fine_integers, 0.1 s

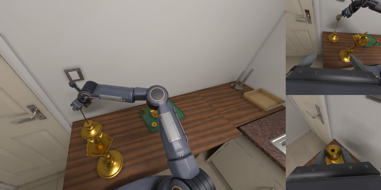R 612 195 1107, 43 53 -73, 77 -63 0, 50. L 185 314 1167, 78 -21 -59, -18 -98 11, 110. Base. Head -19 41. Camera 52 -26 1598, 71 -24 -66, -32 -95 0
61216,19479,110657,-24064,-11361,-9445,4985,18491,31424,116749,26487,-1718,13174,11000,0,0,0,-3292,7218

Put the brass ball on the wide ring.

61176,19465,108192,-24057,-11356,-9456,3967,18485,31415,116751,26486,-1722,13185,11000,-14,-17,1,-3283,7217
